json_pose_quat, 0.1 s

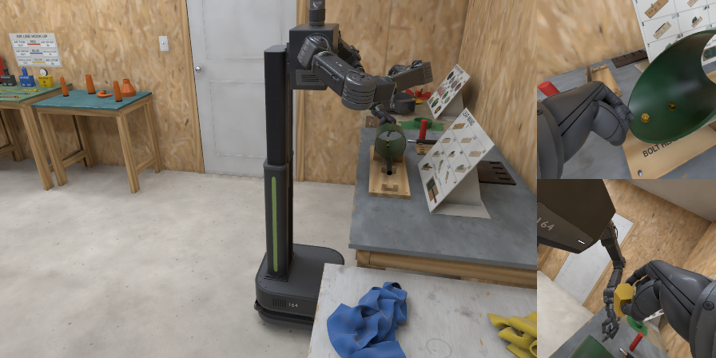R 351 -75 1255, -35 55 -76, -18 76 63, 10, tips 2 26 102, 15 58 105, 5 38 52, -9 36 47, -19 36 42. L 379 159 966, 1 -50 -87, -100 3 -3, 0, tips 17 -37 68, 15 -40 104, 5 -36 63, -9 -34 55, -19 -32 50. Base. Camera 270 -1672 1595, -23 87 -43, 97 24 -3
{"right": {"position": [0.351, -0.075, 1.255], "rotation": [0.139, 0.144, -0.926, -0.319], "gripper": 0.010, "thumb": [0.002, 0.026, 0.102], "index": [0.015, 0.058, 0.105], "middle": [0.005, 0.038, 0.052], "ring": [-0.009, 0.036, 0.047], "little": [-0.019, 0.036, 0.042]}, "left": {"position": [0.379, 0.159, 0.966], "rotation": [0.176, 0.671, -0.695, 0.190], "gripper": 0.000, "thumb": [0.017, -0.037, 0.068], "index": [0.015, -0.040, 0.104], "middle": [0.005, -0.036, 0.063], "ring": [-0.009, -0.034, 0.055], "little": [-0.019, -0.032, 0.050]}, "base": [0.000, 0.000, 0.000]}

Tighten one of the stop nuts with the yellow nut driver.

{"right": {"position": [0.359, -0.022, 1.252], "rotation": [0.194, 0.162, -0.937, -0.240], "gripper": 0.000, "thumb": [0.018, 0.062, 0.083], "index": [0.020, 0.016, 0.079], "ring": [-0.009, 0.036, 0.046], "little": [-0.018, 0.036, 0.042]}, "left": {"position": [0.378, 0.159, 0.966], "index": [0.015, -0.040, 0.105]}}
